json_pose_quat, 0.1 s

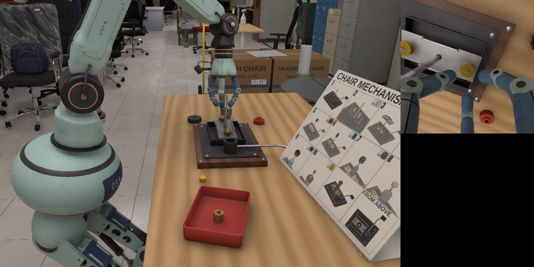R 368 188 954, 2 -15 -99, 2 99 -15, 36, tips 0 -26 147, 22 14 147, -23 13 147. Base. Camera 454 -907 1304, -14 91 -39, 99 15 0
{"arm": {"position": [0.368, 0.188, 0.954], "rotation": [0.012, 0.008, 0.997, -0.077], "gripper": 0.036, "thumb": [0.000, -0.026, 0.147], "index": [0.022, 0.014, 0.147], "middle": [-0.023, 0.013, 0.147]}, "base": [0.000, 0.000, 0.000]}

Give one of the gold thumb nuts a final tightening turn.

{"arm": {"position": [0.368, 0.182, 0.933], "rotation": [0.014, 0.008, 0.997, -0.075], "index": [0.023, 0.014, 0.147]}}
